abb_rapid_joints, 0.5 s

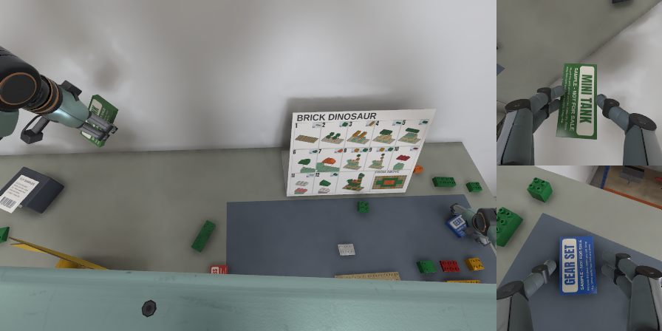R joints -10 47 64 26 -42 145, 373 -692 27, 26 -43 -87, -86 -51 0, 68, tips 0 -44 145, 12 42 147, -12 42 147. L joints 13 49 133 45 -109 -95, 466 357 379, 43 10 -90, 49 81 32, 47, tips 0 33 145, 12 -29 146, -12 -34 146. Torso joints 797. Base. Head 2 60. Camera 119 2 802, 50 2 -87, 3 -100 0
T_ROB_R: MoveAbsJ [-9.8,47.0,64.4,26.2,-42.5,145.4], vmax, fine, tool0;
T_ROB_R: g_MoveTo 68.3;
T_ROB_R: Set_thumb [0.0,-43.7,145.3];
T_ROB_R: Set_index [11.5,41.8,146.5];
T_ROB_R: Set_middle [-11.5,41.6,146.5];
T_ROB_L: MoveAbsJ [13.3,49.3,132.8,45.4,-108.9,-94.9], vmax, fine, tool0;
T_ROB_L: g_MoveTo 47.4;
T_ROB_L: Set_thumb [0.0,32.8,145.4];
T_ROB_L: Set_index [11.5,-29.1,146.0];
T_ROB_L: Set_middle [-11.5,-34.2,146.5];
Set_torso [797.3];
Set_base [0.0,0.0,0.0];
Set_head [1.9,60.0];

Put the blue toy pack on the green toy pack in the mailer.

T_ROB_R: MoveAbsJ [5.9,47.8,46.6,46.7,-56.3,118.7], vmax, fine, tool0;
T_ROB_R: Set_thumb [0.0,-43.8,145.4];
T_ROB_R: Set_index [11.5,42.2,146.5];
T_ROB_R: Set_middle [-11.5,42.0,146.5];
T_ROB_L: MoveAbsJ [13.3,49.4,132.8,45.6,-108.8,-94.9], vmax, fine, tool0;
T_ROB_L: g_MoveTo 32.7;
T_ROB_L: Set_thumb [0.0,22.3,143.0];
T_ROB_L: Set_index [11.5,-22.1,144.3];
T_ROB_L: Set_middle [-11.5,-21.8,143.8];
